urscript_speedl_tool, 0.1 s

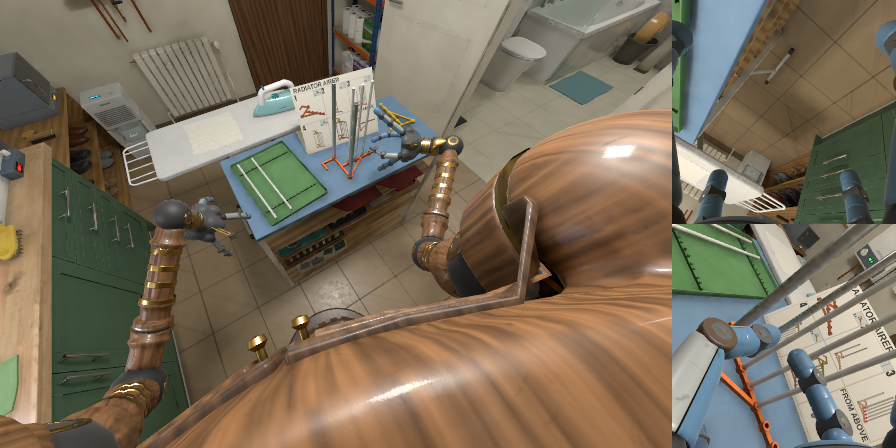R 157 644 719, -93 20 29, 29 -5 96, 17, tips 0 -18 179, 146 0 158, 0 18 179, -145 0 158. L -443 755 397, -10 92 37, 36 38 -85, 195, tips 0 110 179, 110 0 179, 0 -110 179, -110 0 179. Base. Camera 855, 0 88 48, 100 0 0

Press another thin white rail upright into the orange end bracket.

speedl(in_tool([0.046, -0.220, 0.088, 0.02, -0.49, 0.05]), a=5) # right
rq_move(233) # right
set_thumb([0.000, 0.000, 0.000]) # right
set_index([0.000, 0.000, 0.000]) # right
set_middle([0.000, 0.000, 0.000]) # right
set_ring([0.000, 0.000, 0.000]) # right
speedl(in_tool([0.000, 0.000, 0.000, 0.00, 0.00, 0.00]), a=5) # left
rq_move(0) # left
set_thumb([0.000, 0.000, 0.000]) # left
set_index([0.000, 0.000, 0.000]) # left
set_middle([0.000, 0.000, 0.000]) # left
set_ring([0.000, 0.000, 0.000]) # left
set_base([0.000, 0.000, 0.00])
